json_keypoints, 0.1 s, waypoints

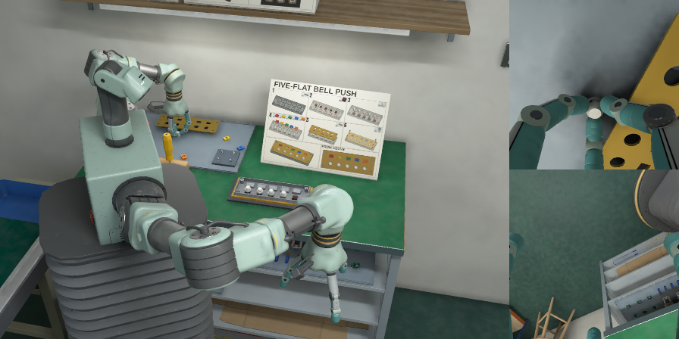R 383 -437 277, 0 0 -100, 0 100 0, 142, tips 0 -82 147, 71 41 147, -71 41 147. L 264 662 25, 1 0 -100, -36 93 0, 14, tips 0 16 146, 12 -7 147, -13 -7 147. Base. Camera -16 -1226 1254, 24 76 -60, 95 -30 0
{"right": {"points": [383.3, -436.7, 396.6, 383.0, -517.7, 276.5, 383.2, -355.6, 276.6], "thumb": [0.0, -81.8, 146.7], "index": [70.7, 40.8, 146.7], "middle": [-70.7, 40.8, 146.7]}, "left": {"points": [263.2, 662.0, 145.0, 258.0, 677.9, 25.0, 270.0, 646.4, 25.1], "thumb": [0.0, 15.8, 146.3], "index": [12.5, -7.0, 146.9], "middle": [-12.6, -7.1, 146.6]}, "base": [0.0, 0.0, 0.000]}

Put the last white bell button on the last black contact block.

{"right": {"points": [382.9, -436.9, 397.2, 382.8, -517.8, 277.0, 382.9, -355.7, 277.3]}, "left": {"points": [264.1, 662.2, 148.6, 260.5, 671.4, 28.6, 267.6, 652.7, 28.7], "thumb": [0.0, 14.0, 146.8], "index": [8.0, -4.5, 144.6], "middle": [-8.2, -4.6, 144.3]}, "base": [0.1, 0.1, -0.001]}
